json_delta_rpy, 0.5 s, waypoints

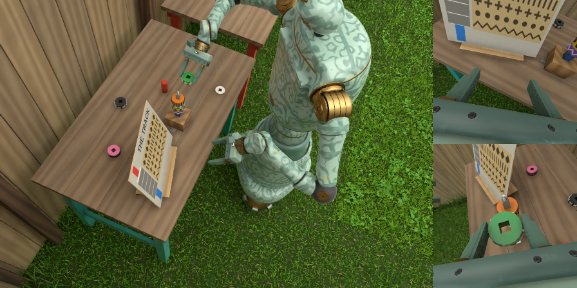R 498 -120 966, 48 59 -65, 78 -63 0, 54. L 444 198 884, 75 -24 -62, -31 -95 -1, 80. Base. Camera 668 824 2171, -16 -45 -88, -98 19 9

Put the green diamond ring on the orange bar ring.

{"right": {"position": {"x": 47.5, "y": 48.6, "z": 12.5}, "rotation": {"roll": 0.0, "pitch": -0.1, "yaw": -0.1}, "grip": 0.38}, "left": {"position": {"x": 0.1, "y": 0.1, "z": -0.1}}, "base": {"forward": 0.2, "left": 0.1, "turn_left": 0.0}}
